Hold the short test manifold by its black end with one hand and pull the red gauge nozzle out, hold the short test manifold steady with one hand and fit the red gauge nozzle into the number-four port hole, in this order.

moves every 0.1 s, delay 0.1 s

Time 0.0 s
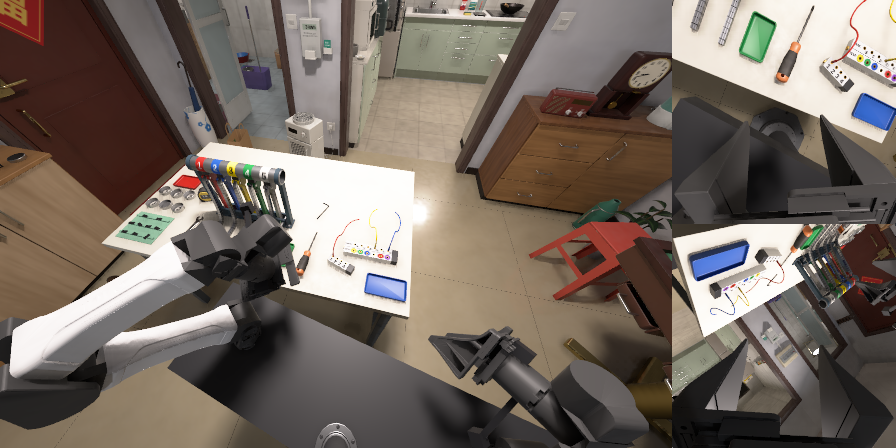C552 R552625278449529581427436477075 L462627324516594531594476526075

hold
R500499501500499499500 L500500500499497499500
R499497503500498497500 L500500501497493498496
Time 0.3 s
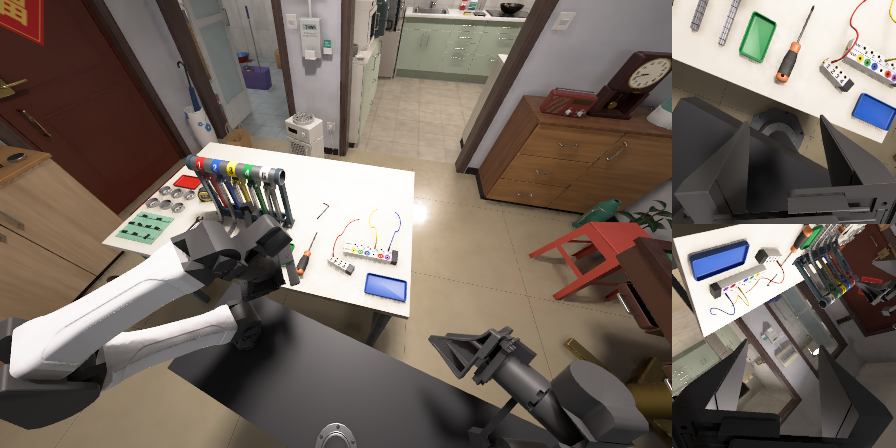C552 R553625278449529581427436477075 L462627324516594531594476526075

R499494507500496494500 L500501501495487497500
R499492512500495492497 L500501502493481495500
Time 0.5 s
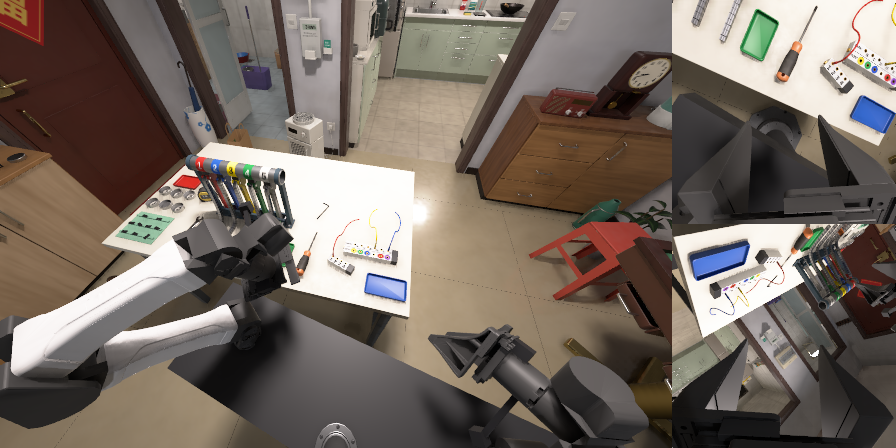C552 R552625278449529581426437476075 L461627324516594530592475529071

R498491516500494490500 L501502502491475494497
R497490520499492489500 L502502502490471493495
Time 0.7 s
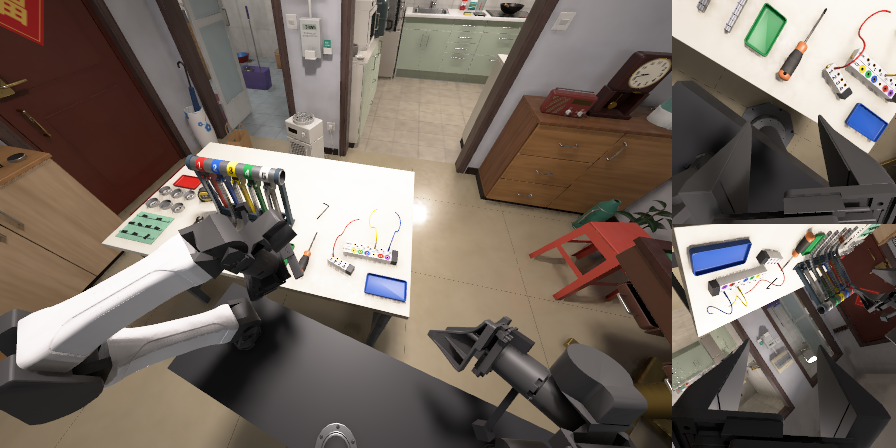C552 R552623281448533579423441473072 L461628325515595527586474545068

R496492523499491488500 L502503502489469493500
R495496526499491488500 L502504502489469493500
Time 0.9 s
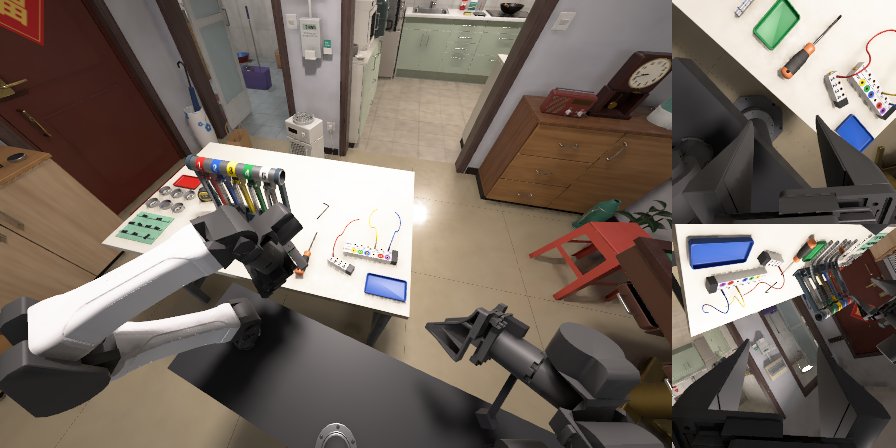C552 R551621285446537575421447469072 L462628325514596523574474562066

R494498528500491488500 L503504502489469493500
R492500529500491488497 L505504502489468494496
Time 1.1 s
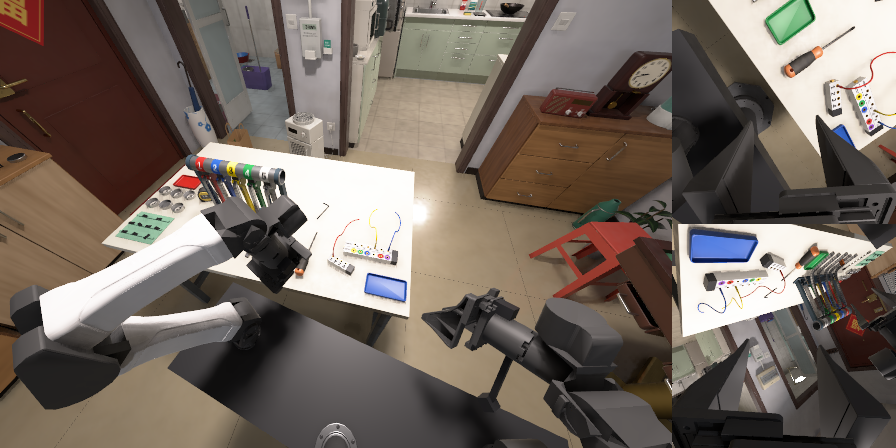C552 R550620290444542572419453465072 L462629325514597519559476577066

R491502530500491489500 L506504501489468495500
R490505529500491490500 L507505501489468495500
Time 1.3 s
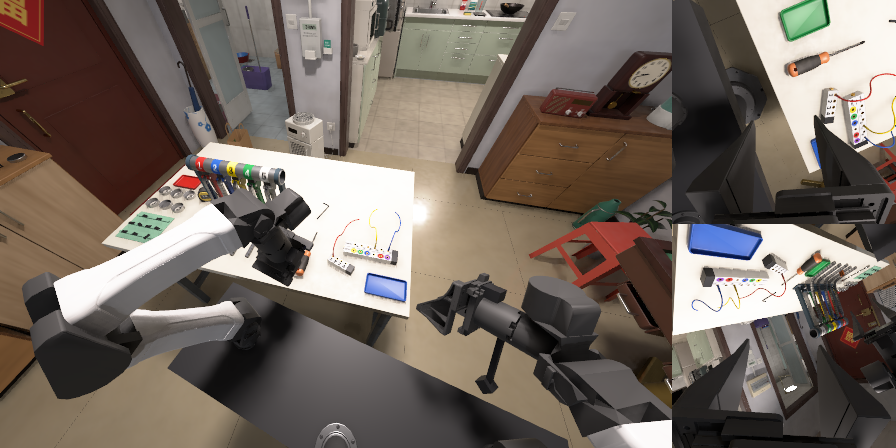C552 R549620295444546569418459460069 L463630326514598515540481589062

R489507529501491490500 L508505501489468496500
R489509529501491490500 L509505502489468496496
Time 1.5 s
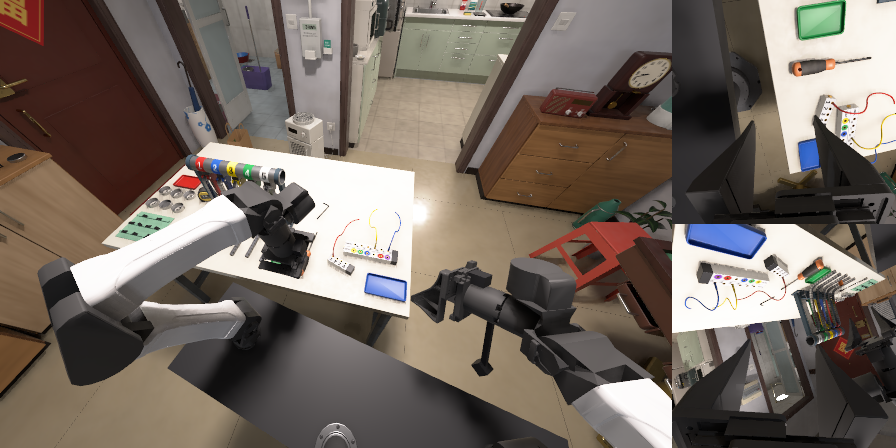C552 R547621301442549565418464455069 L464631326514598511520486597062

R489510528501491491500 L511505502489468497500
R489512526500492492497 L512506502489468497500
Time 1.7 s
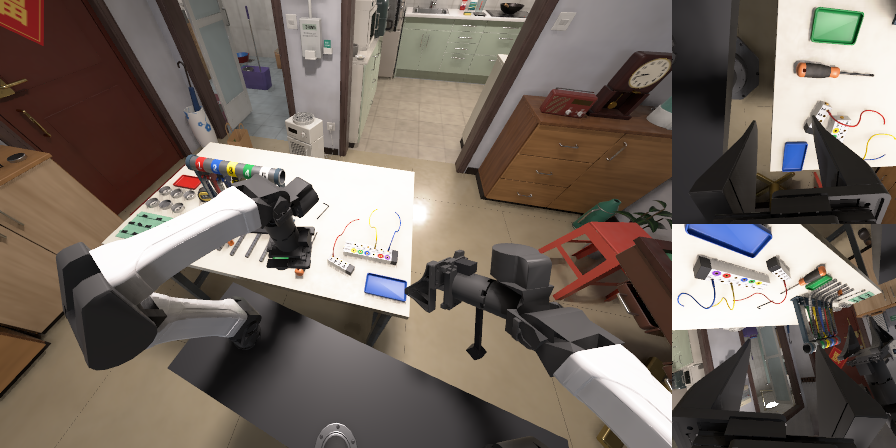C552 R545623306442553562419470450069 L466632326515599507499493600058

R489515525500492492500 L513506503489468498500
R489517524500492492500 L514506505489468498495
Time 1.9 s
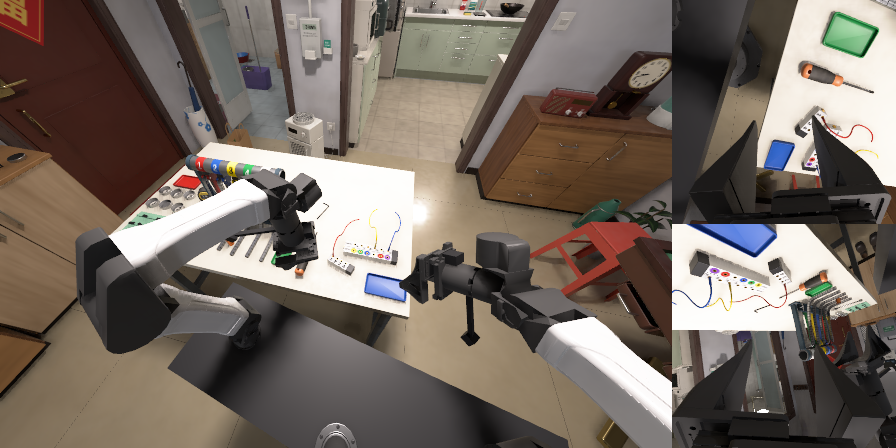C552 R543625310441555560420473446066 L467632326515599504484499599058

R488518523501492492500 L515506506489468498500
R488518523501492493500 L515506506489468499500
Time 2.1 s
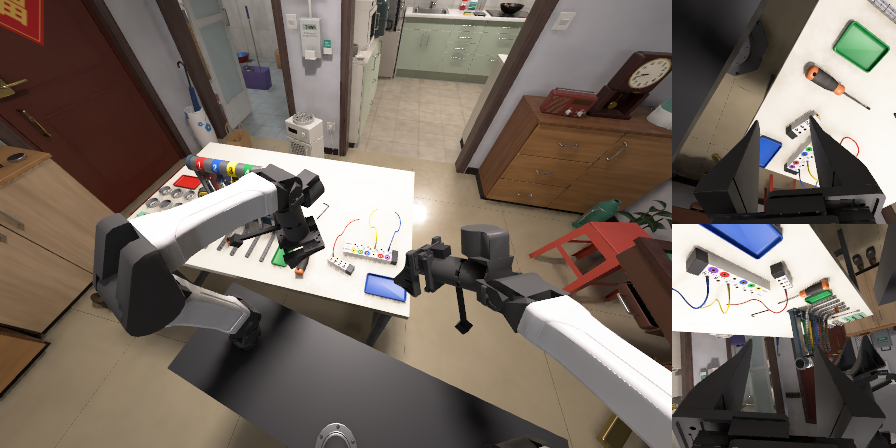C552 R540629315441558556422478441066 L471634327516599499459508591053

R488519522501492493500 L516507507489468499500
R488521522501493493497 L516507509488468500496
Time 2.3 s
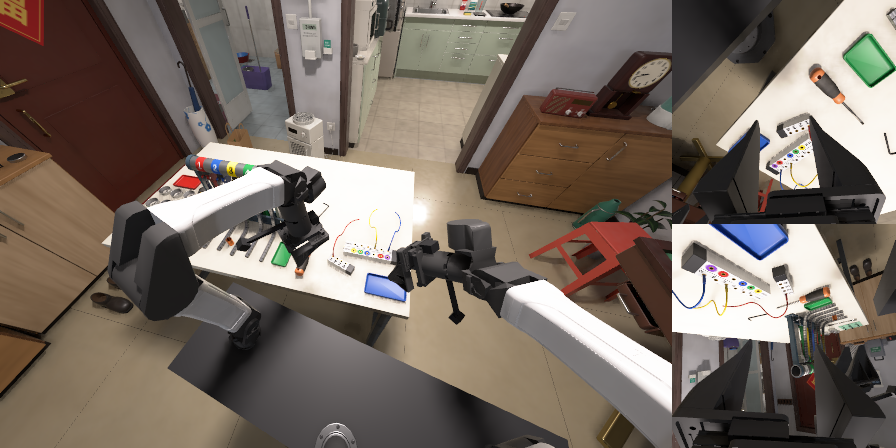C552 R538632319441561553425482437066 L473635329517598495441514579053

R488522521501493494500 L516508510488468500500
R488522520500493494500 L517509512488468500500
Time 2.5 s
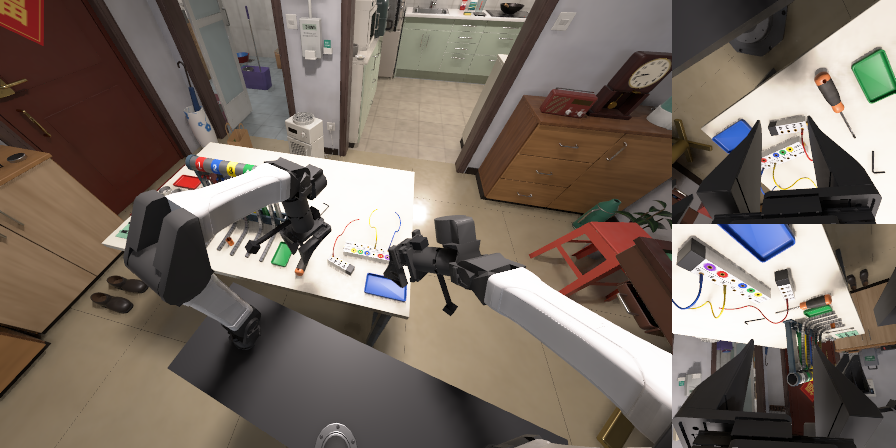C552 R536636323441563551427485433063 L476636330519598491426520564049

R488522519500493494500 L517510513488468501500
R488522518501493494500 L517510514488468501496
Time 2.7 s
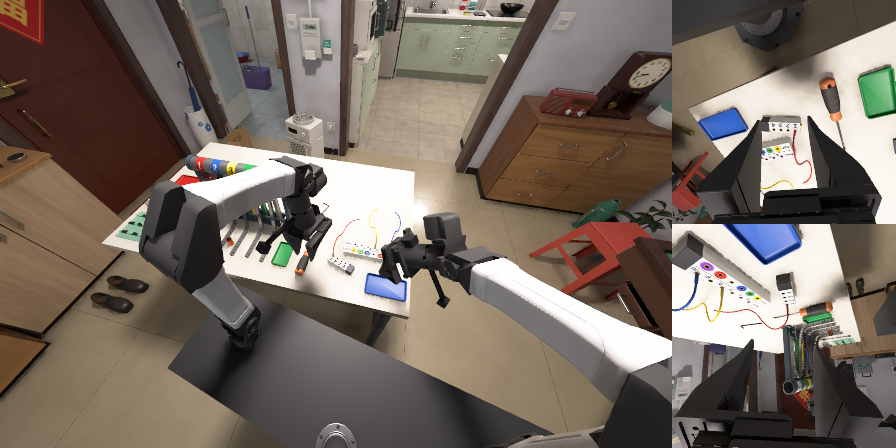C552 R533640327441565548430488430063 L480638332521597488414524545049

R487524516501493495500 L516510515488469501500
R487525515501494495497 L516510517487469502500
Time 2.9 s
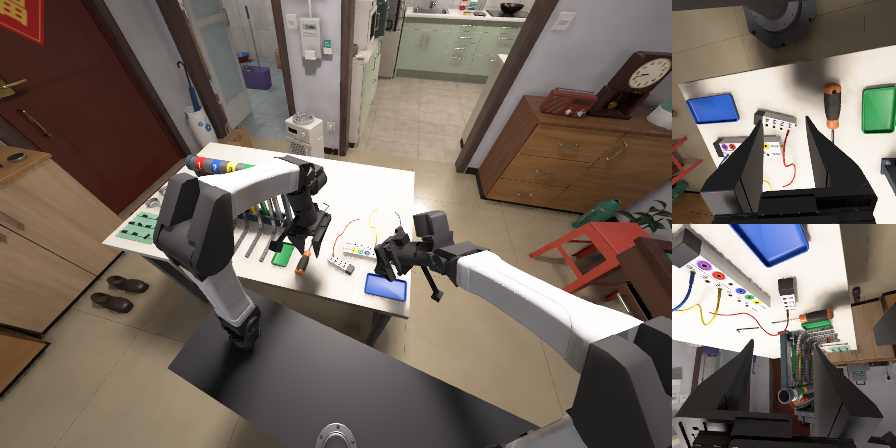C552 R532643330441567546432490428063 L482640334522596485408526530045

R487526514500494495500 L516512520487469502500
R487526513500494495500 L517514522487468503495
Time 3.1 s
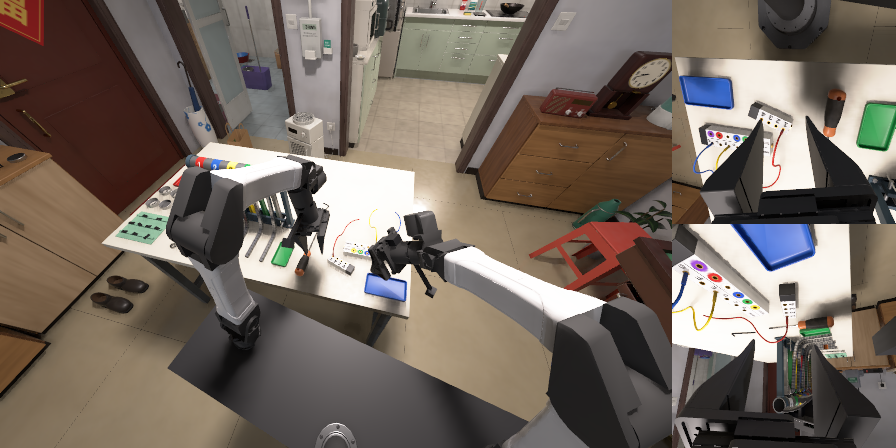C552 R529649333442569544435493424060 L486642338525595481403526503045

R487527512501494496500 L515516523486469503500
R488527512501494496500 L514517524486469503500
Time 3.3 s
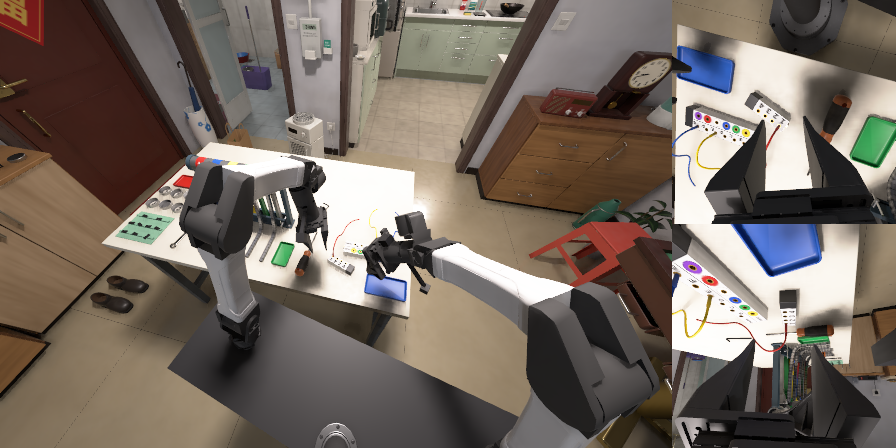C552 R526654335442570541438495422060 L489645342527594479405523481040

R488528511501495496500 L513520526486469503500
R488527510501495496497 L512522527486469504496
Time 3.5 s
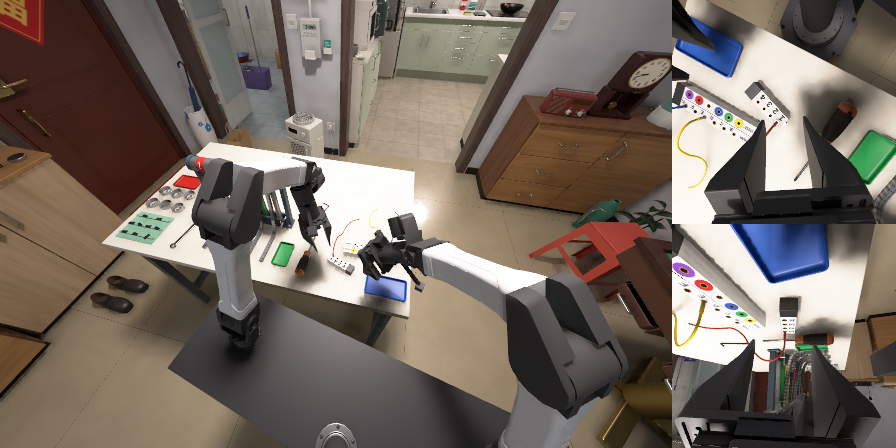C552 R525658337442571540440496420060 L491647346529593476408520465040

R488526509500496497500 L511525527486472504500
R489524508500497498500 L510527526487474503500
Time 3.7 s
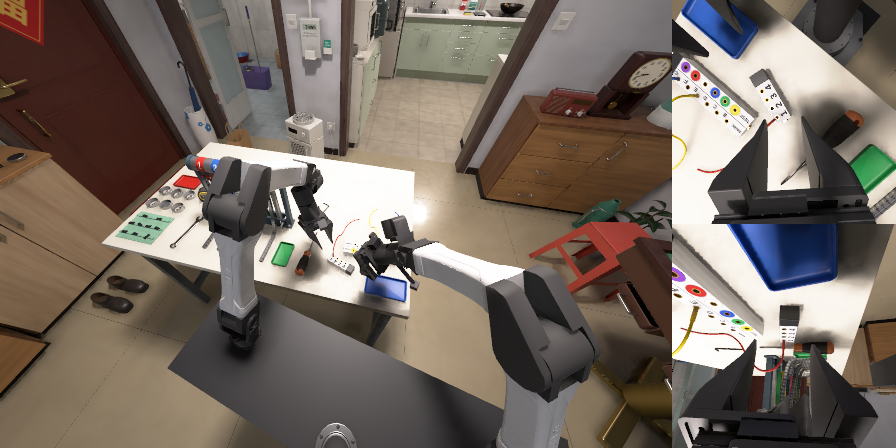C552 R522664339443573538443499418057 L493653352532591473420512442036

R491521507500498498500 L509527522490480502500
R494516505 L508525516493486502500
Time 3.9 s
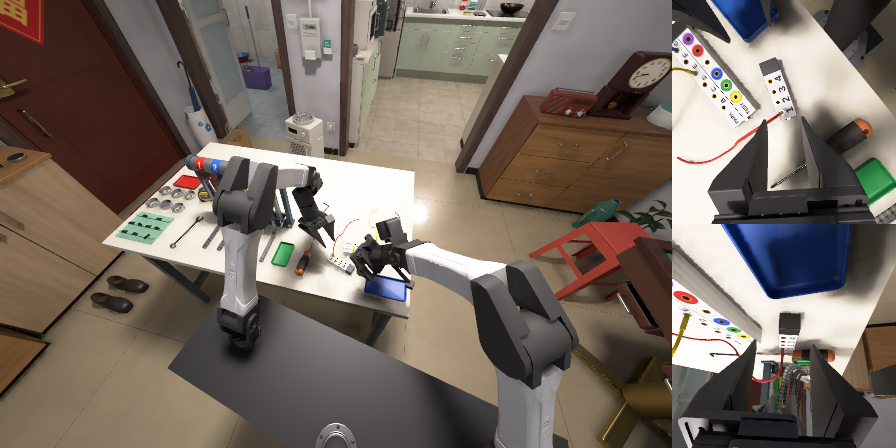C552 R520669341443573537445499417057 L495658357535589472430505429036

R496510503 L506519510496492501500
R498505502501499500500 L503510505498496501497
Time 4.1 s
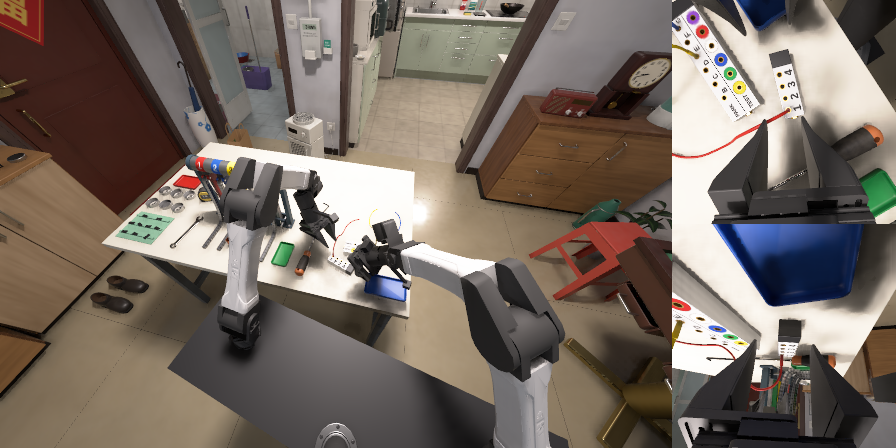C552 R519671341444574536445499416057 L497662360536589471435501424036

hold
hold
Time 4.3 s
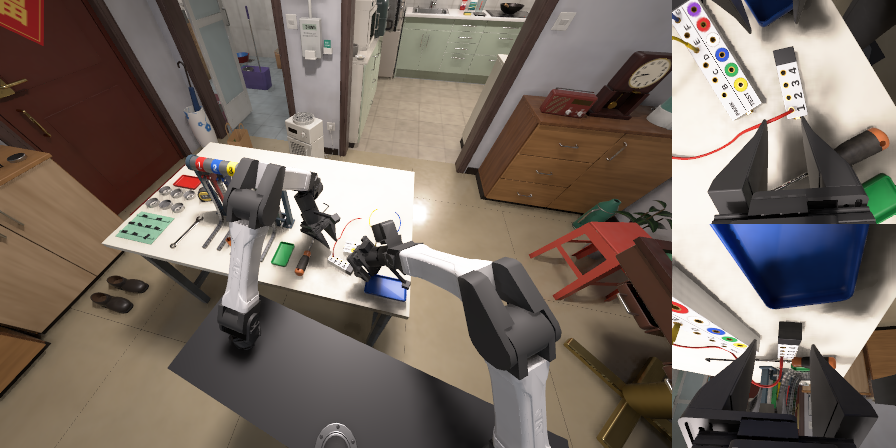C552 R518672342443574537445500416057 L497664360536588471437500423036

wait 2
R495504501501499501500 L495502500499499498500
R489508503501499501495 L492505498499499497497
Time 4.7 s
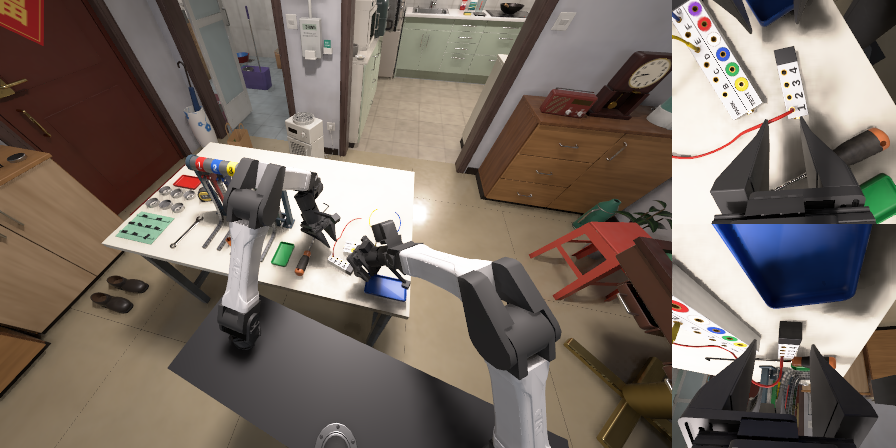C552 R518672342443574537446500416057 L497664360536588471437500422033

R484512505502499502500 L493511495499499497500
R482514505502499502495 L497517493499499498496
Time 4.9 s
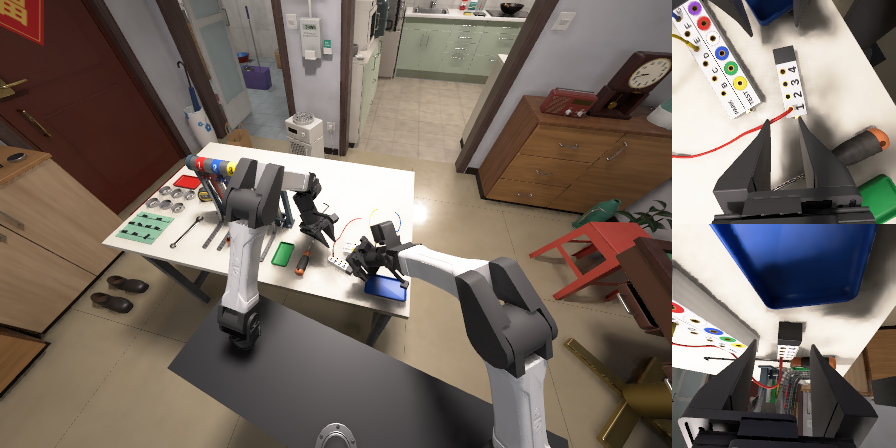C552 R517673342443573537446500416057 L496664360538588471438501422030

R483515505 L501519493
R486514506501499501494 L504519493500500499496
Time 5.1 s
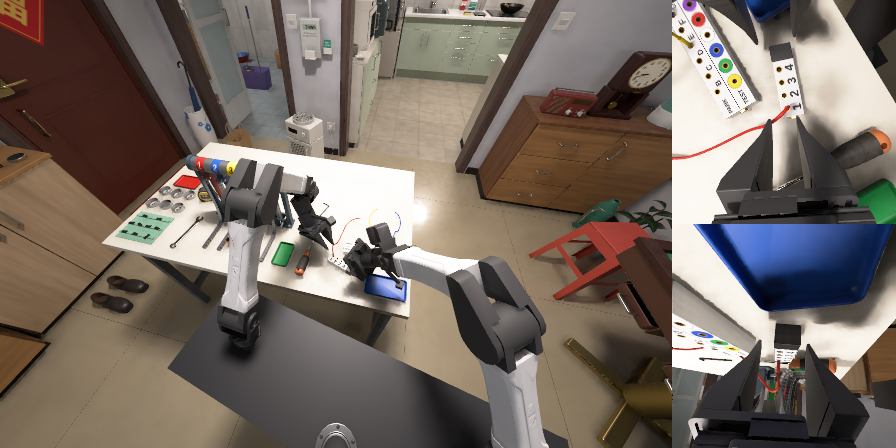C552 R513676343441572537447501415047 L495667359540587470438502421026

R490511506 L505517493
R493508504500499500493 L505514493499500500500
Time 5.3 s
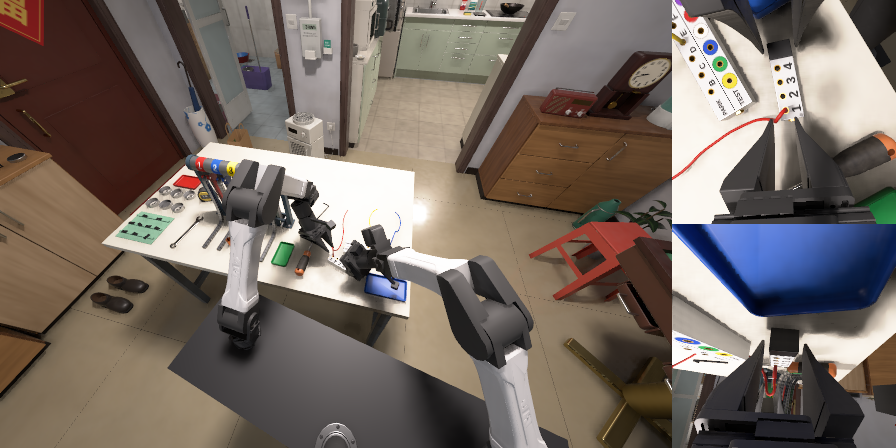C552 R511678344441571537447501415041 L495670358540587471438502421022

R496505503500500500500 L504510494
L503507495
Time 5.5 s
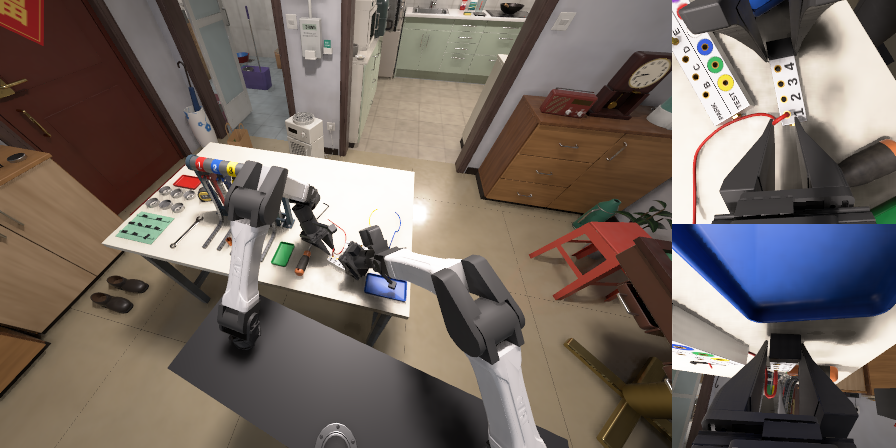C552 R509680345440571537448501415034 L496673358541587471438503421022

L502504496
hold
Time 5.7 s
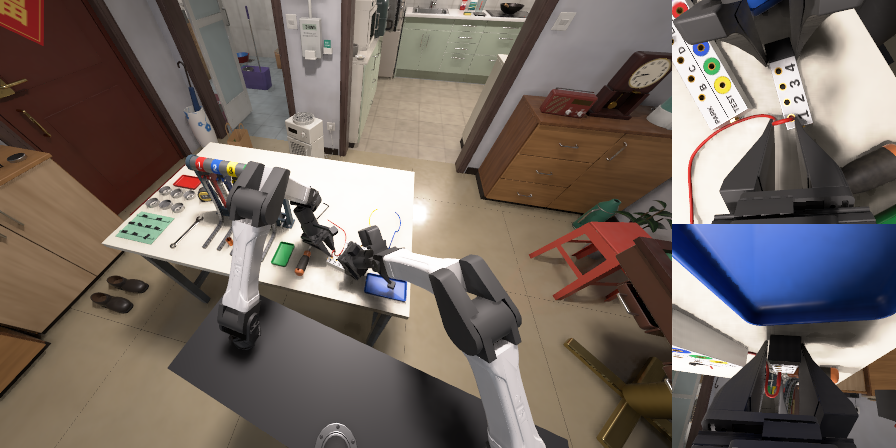C552 R509681345440571537448501415034 L497675357540587471438502421022

hold
R499500500500500500466 L500500498499500500491
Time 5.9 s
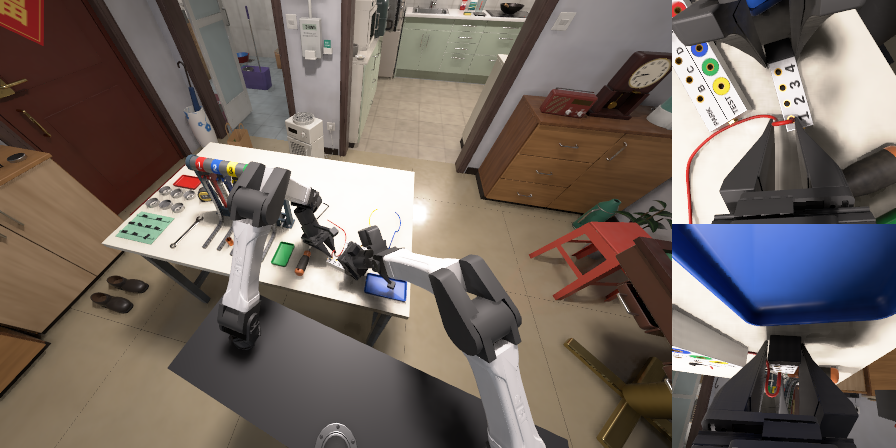C552 R509681345440571537448501415034 L497676357540587471438502421022

hold
hold
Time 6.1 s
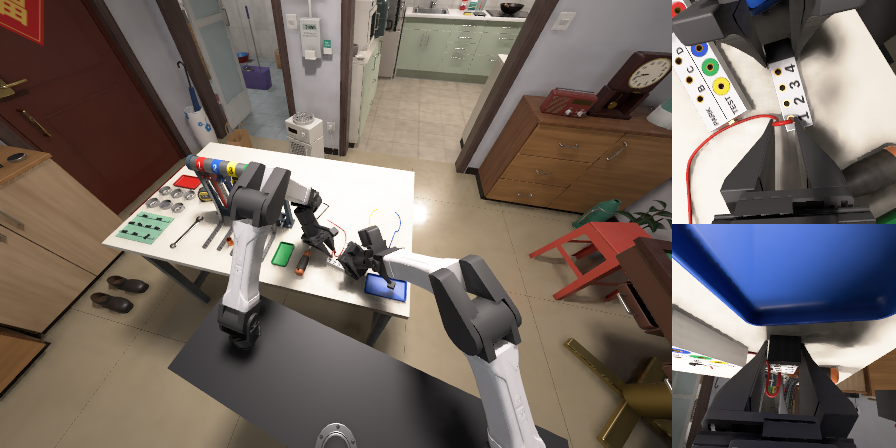C552 R509681345440571537448501415034 L497676357540587471438502421021

hold
L500500498499500500487
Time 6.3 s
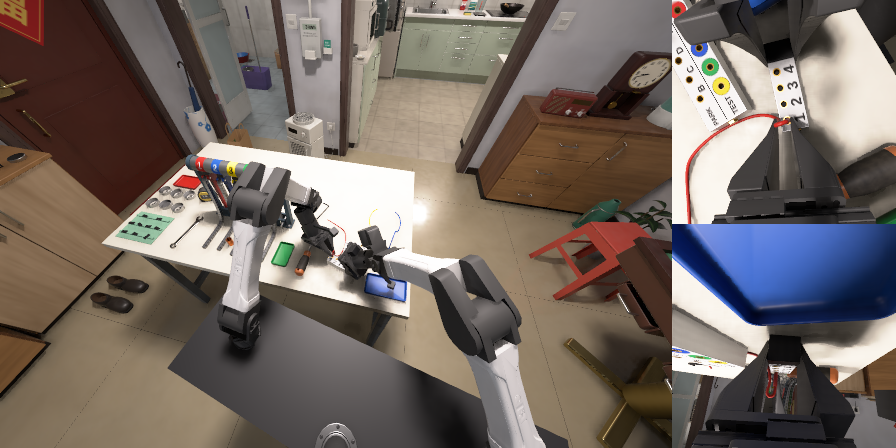C552 R509681345440571537448501415030 L497676357540587471438502421013

hold
hold
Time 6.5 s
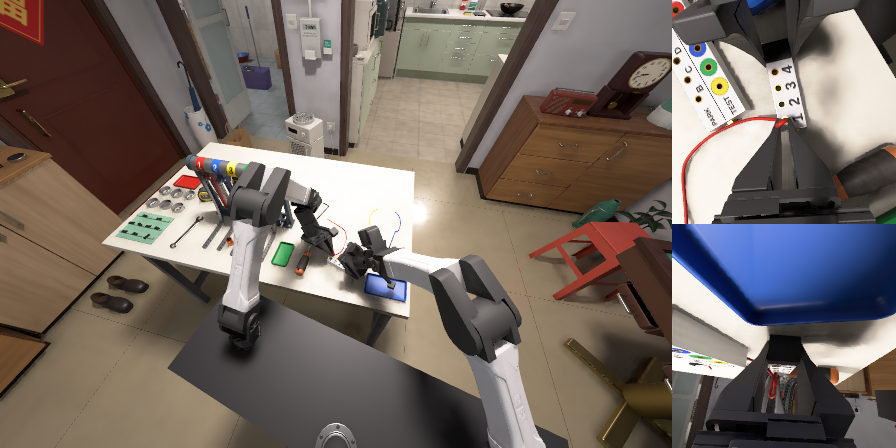C552 R509681345440571537448501415030 L497676356540587471438502421007

hold
hold
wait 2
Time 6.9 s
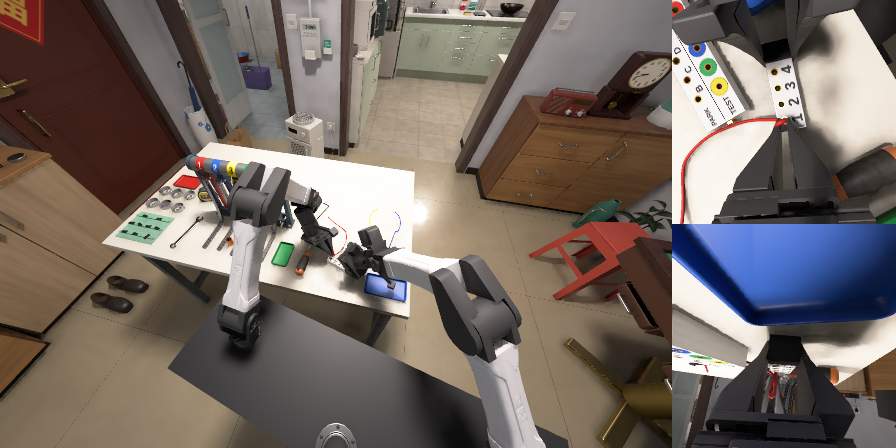C552 R509681345440571537448501415030 L497676356540587471438502421007

hold
hold
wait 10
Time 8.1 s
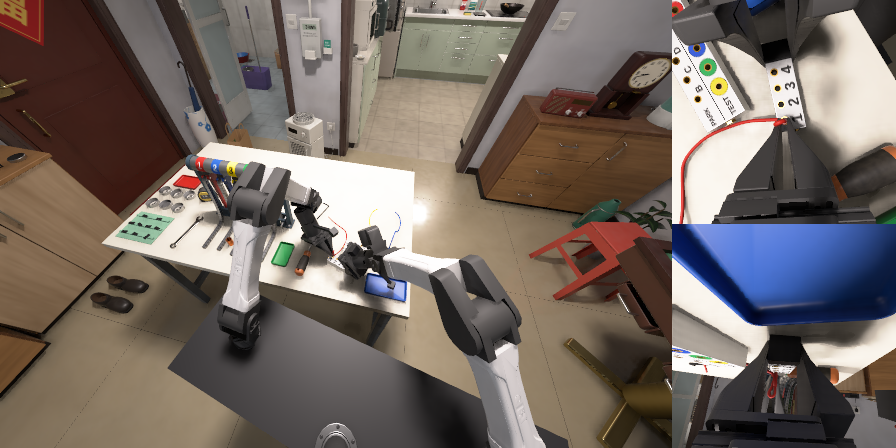C552 R509681345440571537448501415030 L497676356540587471438502421006

hold
hold
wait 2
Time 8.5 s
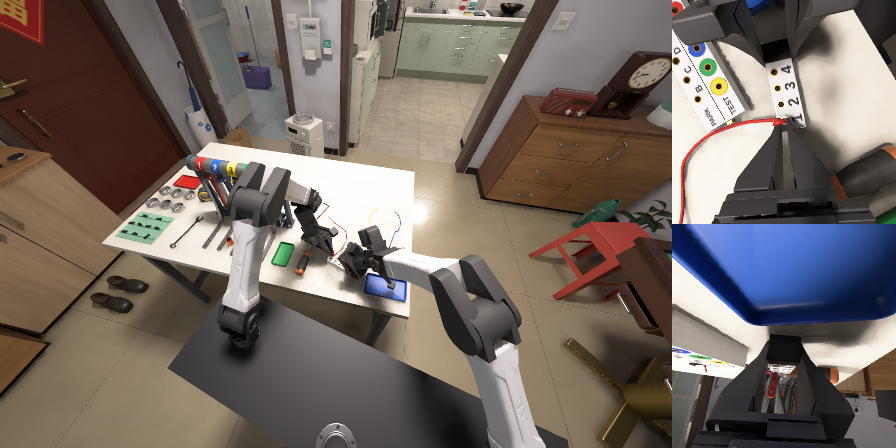C552 R509681345440571537448501415030 L497676356540587471438502421006

hold
hold
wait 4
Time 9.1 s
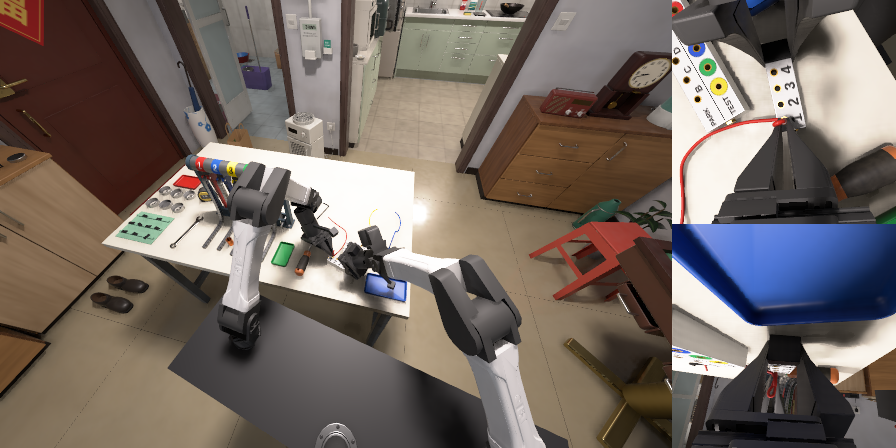C552 R509681345440571537448501415030 L497676356540587470438502421005

hold
hold
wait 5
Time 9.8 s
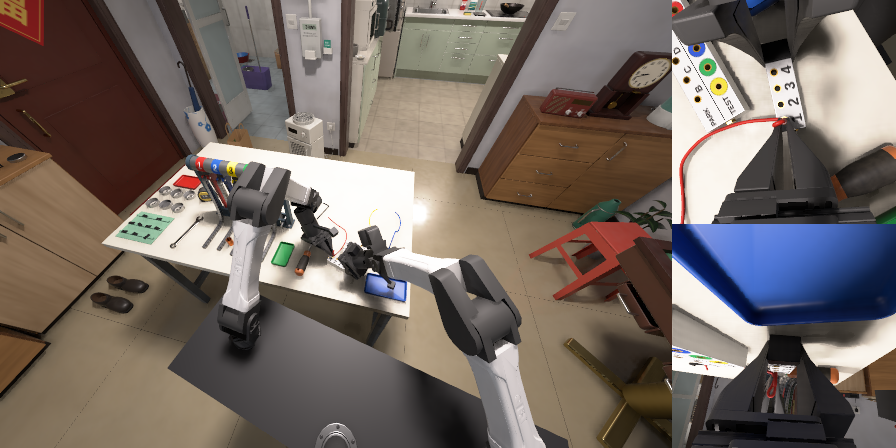C552 R509681345440571537448501415030 L497676356540587471438502421005

hold
hold
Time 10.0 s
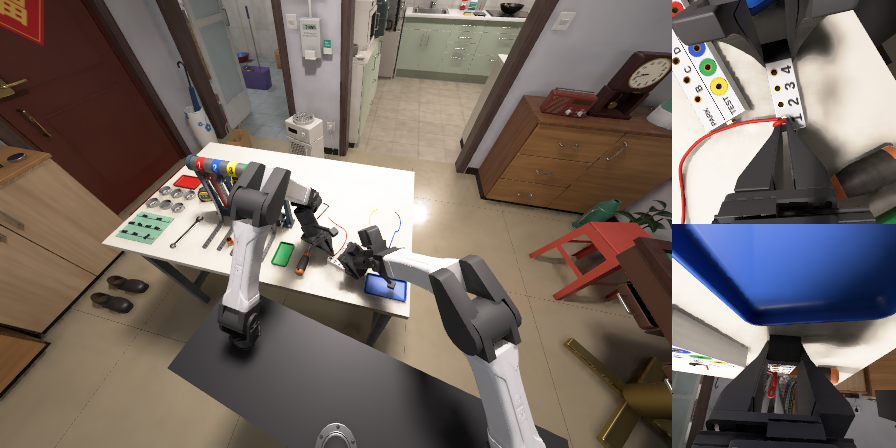C552 R509681345440571537448501415030 L497676356540587471438502421005

hold
hold
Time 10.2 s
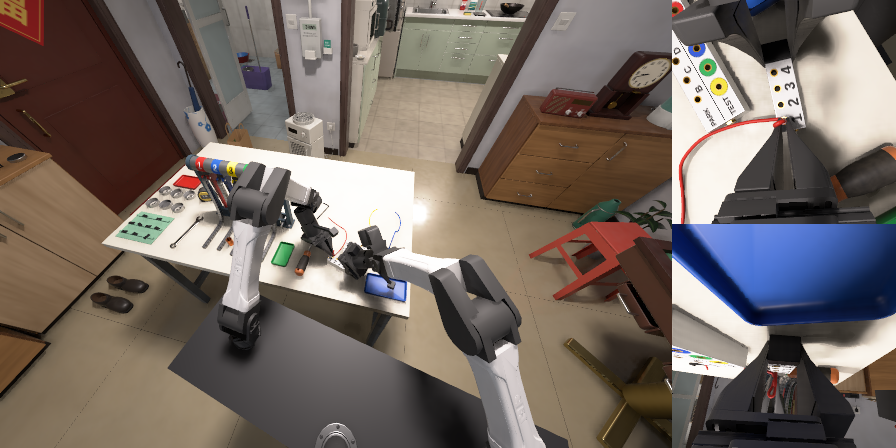C552 R509681345440571537448501415030 L497676356540587470438501421005

hold
hold
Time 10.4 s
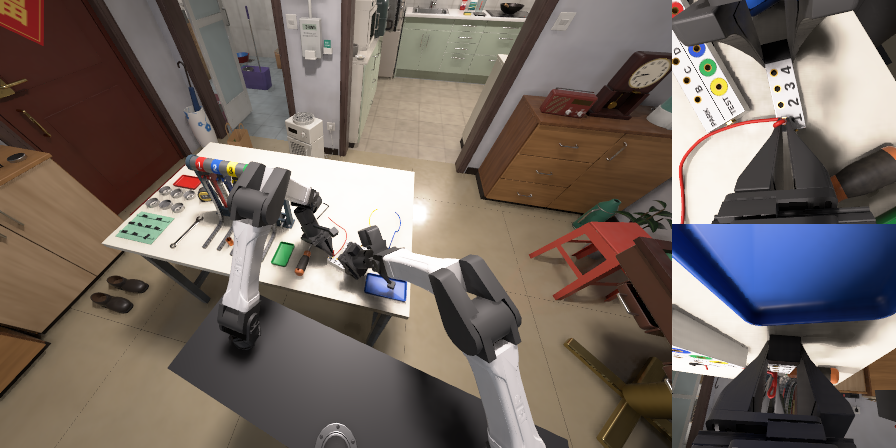C552 R509681345440571537448501415030 L497676356540587470438502421005

hold
L501501500
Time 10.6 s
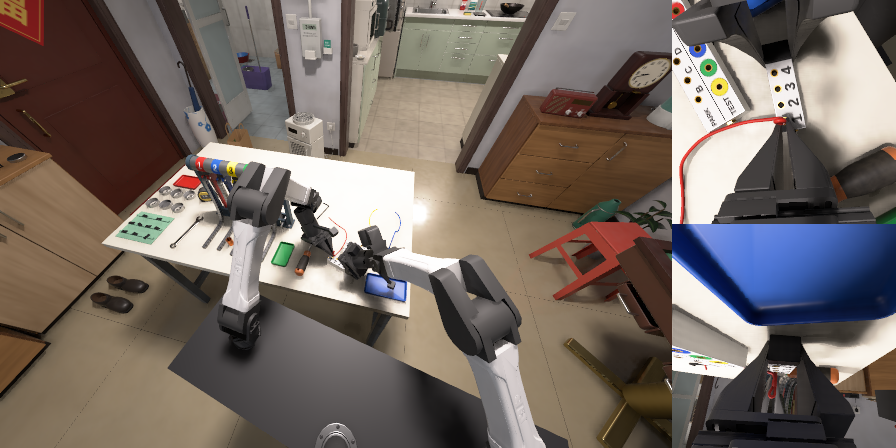C552 R509681345440571537448501415030 L497676356540587470439501421005

L501501500500500499510
hold
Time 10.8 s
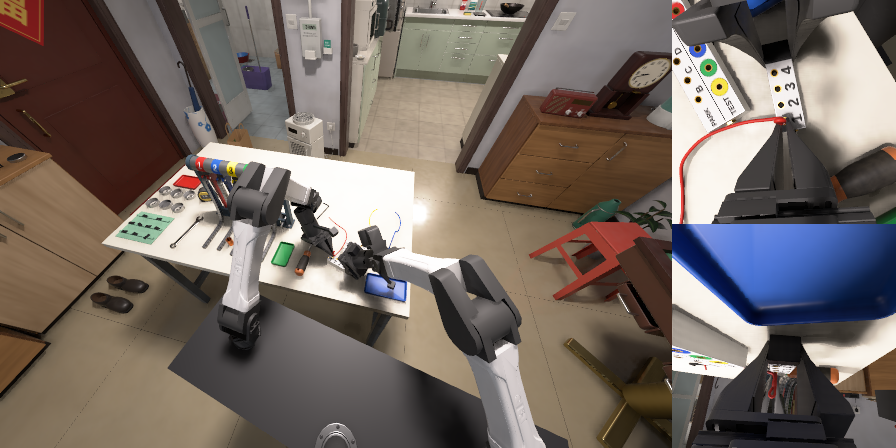C552 R509681345440571537448501415030 L497676356540587470439501421006

hold
hold
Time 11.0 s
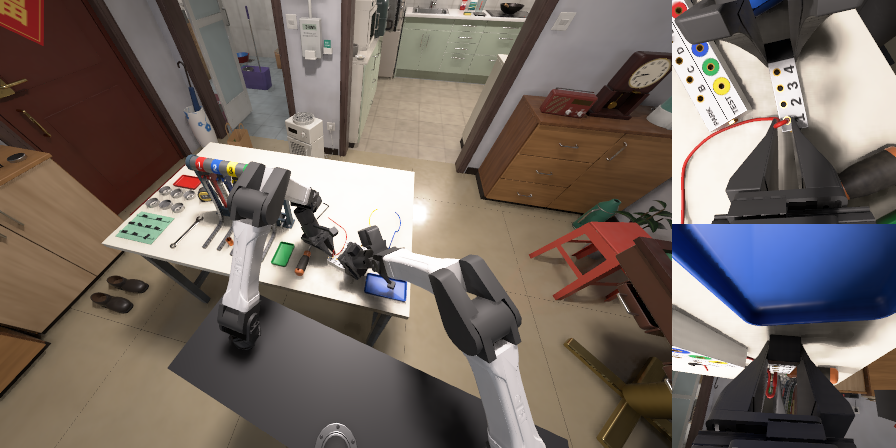C552 R509681345440571537448501415030 L497676357541587471439502421015

L498500499
L495500502499499501500
L492499503
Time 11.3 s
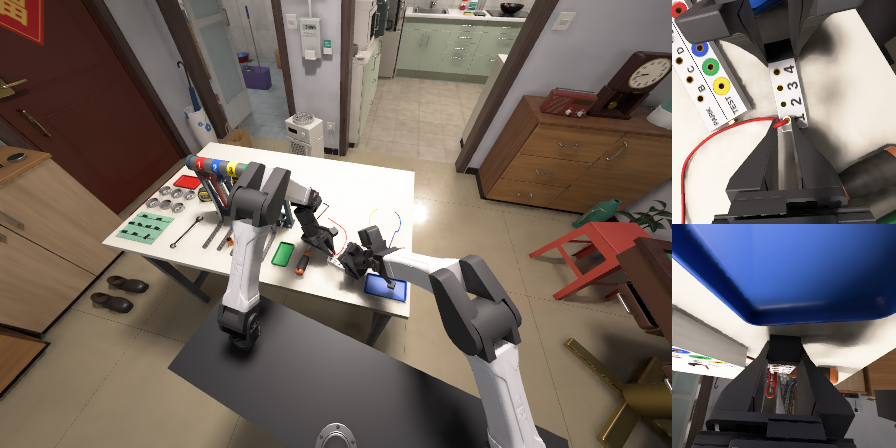C552 R509681345440571537448501415030 L497676357541587471439502421015

L490497504
L491497504
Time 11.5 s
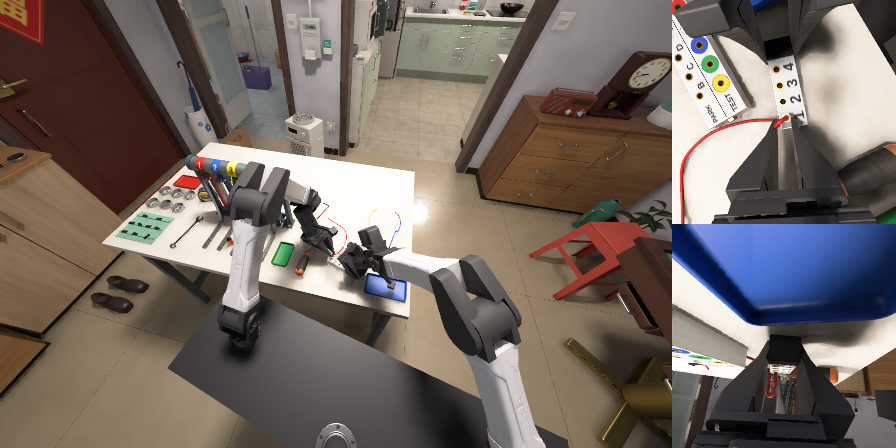C552 R509681345440571537448501415030 L496676357541587471439502421015

hold
hold
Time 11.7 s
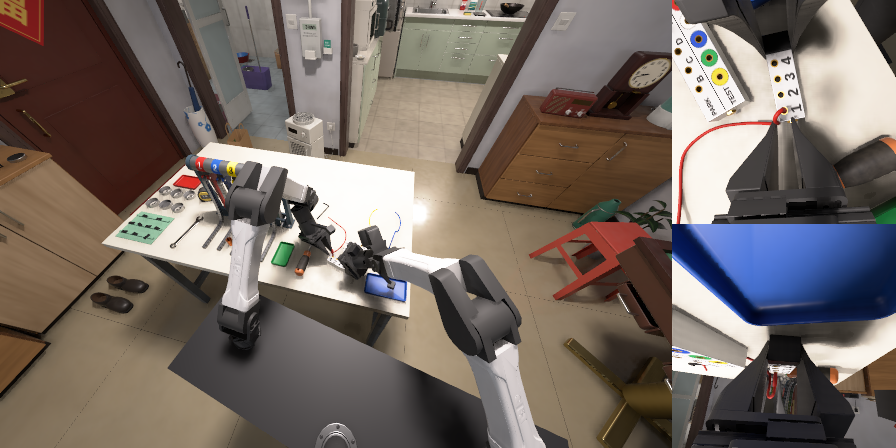C552 R509681345440571537448501415030 L495675358540587471440502420015

hold
L498490501500500500506
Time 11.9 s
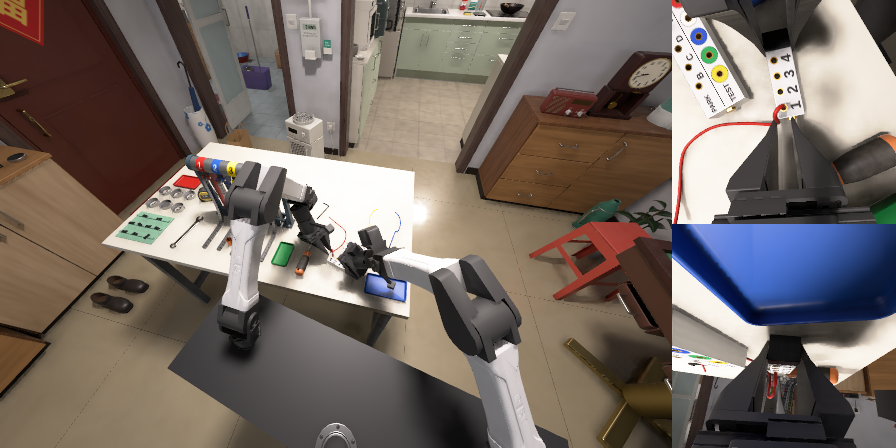C552 R509681345440571537448501415030 L494675359541587471440501420015

L497480501500499499510
L497472501
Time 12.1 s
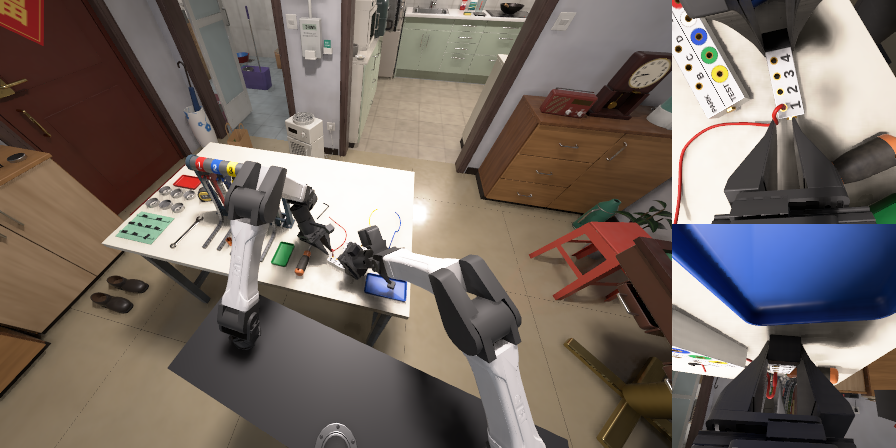C552 R509681345440571537448501415030 L494675359541587471440502420017

L498471501
L499474502
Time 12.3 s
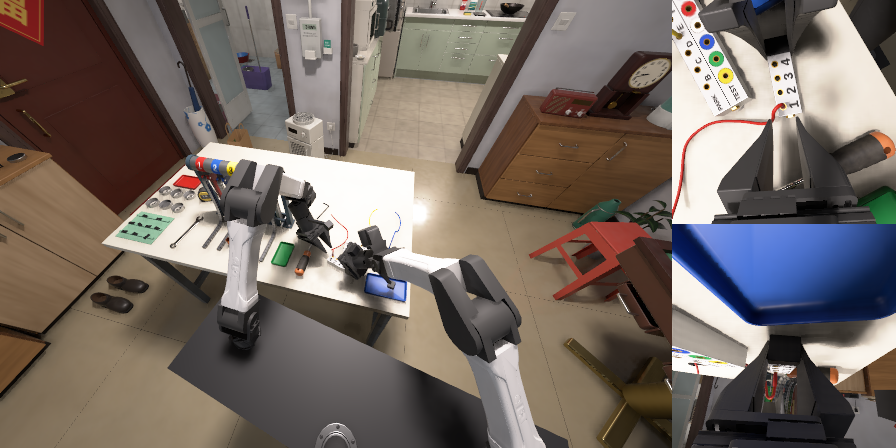C552 R509681345440571537448501415030 L493669359541586471440502420025

L499480501
L500488500
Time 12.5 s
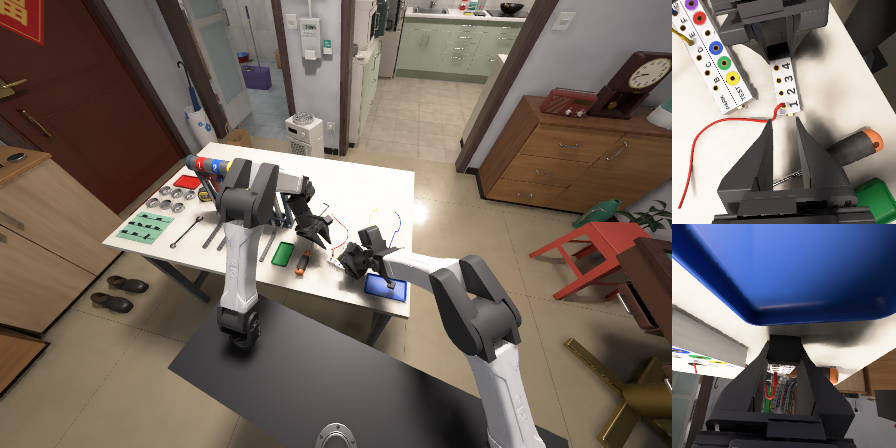C552 R509681345440571537448501415030 L493665359541586471440502420025

L500495500
hold
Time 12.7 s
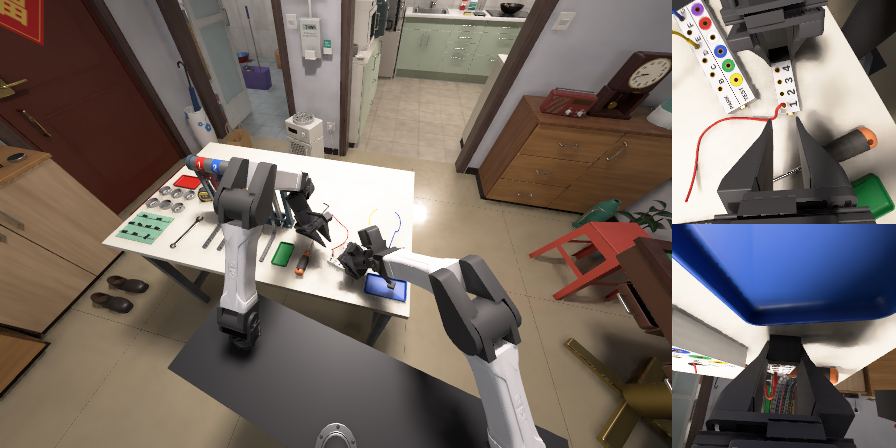C552 R509681345440571537448501415030 L493661359541586471440502420025

hold
L499506498500500500488
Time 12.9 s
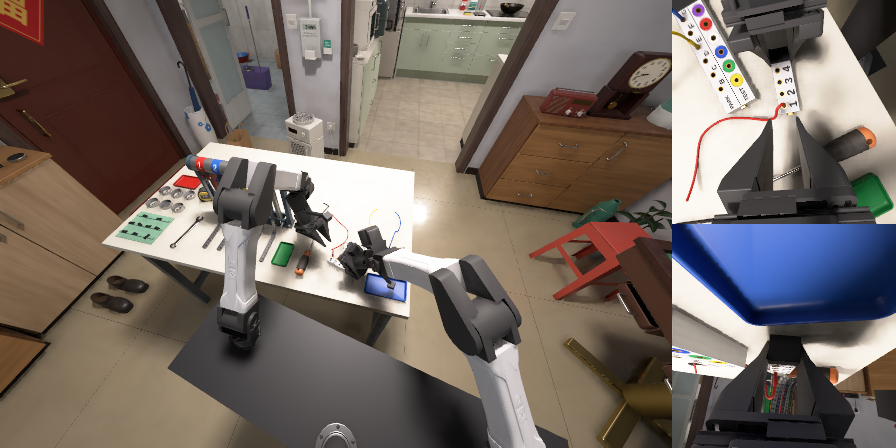C552 R509681345440571537448501415030 L493661359541586471440502420025

L499514495
L500522494
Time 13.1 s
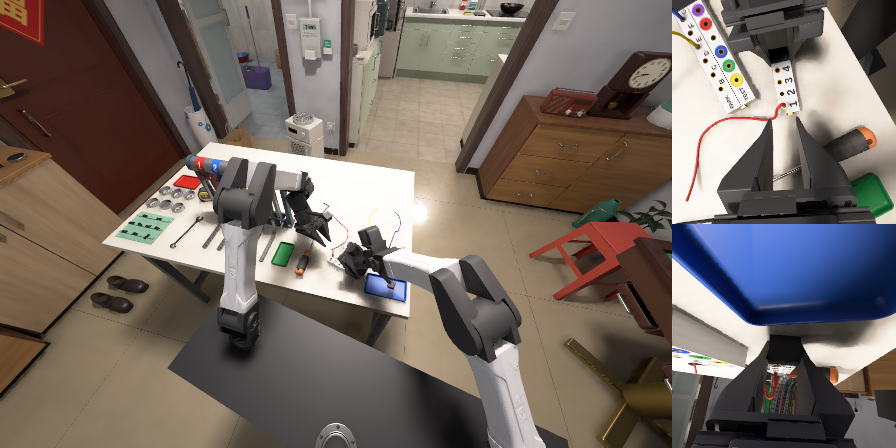C552 R509681345440571537448501415030 L493661359541586471440502420025

L502527496
L505526497
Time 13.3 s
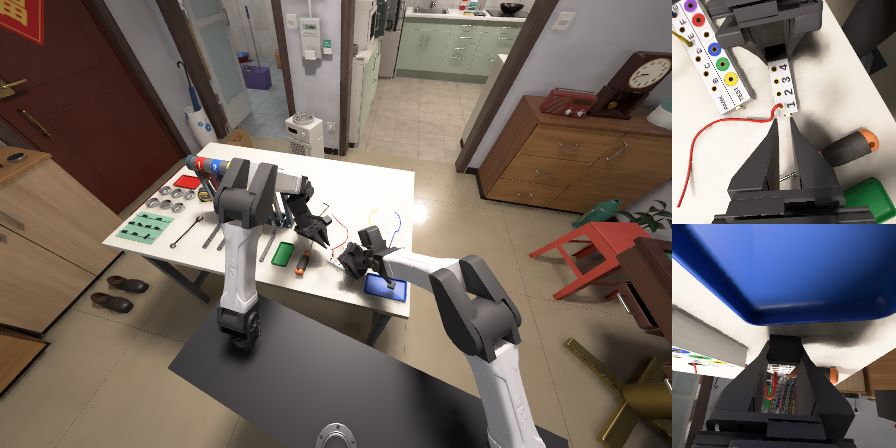C552 R509681345440571537448501415030 L492664358541586471440502420013

L508522497
L510516497
